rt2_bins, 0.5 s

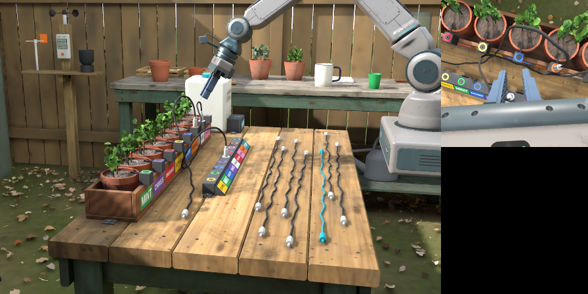R 715 -18 233, 45 18 -87, 38 -92 0, 23. Base. Camera 325 1576 487, 20 -95 -25, -98 -21 1

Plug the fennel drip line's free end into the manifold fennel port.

0 116 189 130 113 166 67 201 128 128 128
